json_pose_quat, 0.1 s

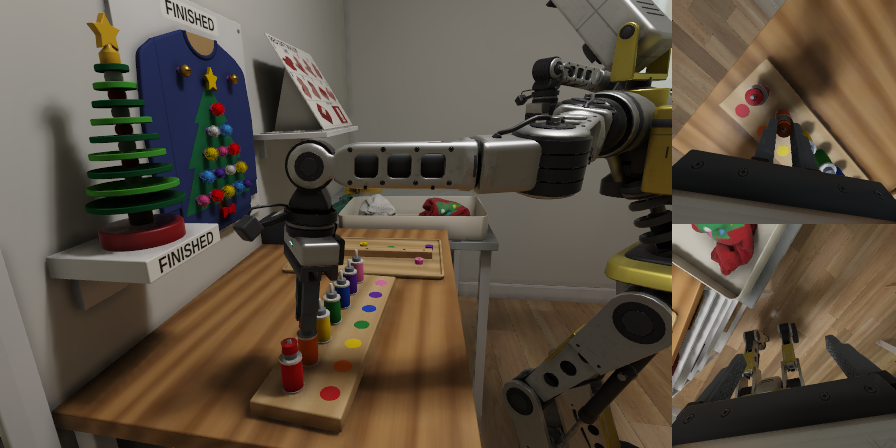R 306 -151 245, 0 0 -100, 0 -100 0, 110. L 139 763 94, 3 12 -99, 96 -29 0, 19. Base. Camera -279 989 356, 80 -54 -27, -58 -82 -5
{"right": {"position": [0.306, -0.151, 0.245], "rotation": [0.000, -1.000, 0.000, 0.000], "gripper": 0.110}, "left": {"position": [0.139, 0.763, 0.094], "rotation": [0.037, -0.802, -0.594, -0.048], "gripper": 0.019}, "base": [0.000, 0.000, 0.000]}

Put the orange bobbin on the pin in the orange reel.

{"left": {"position": [0.139, 0.763, 0.091], "gripper": 0.009}}
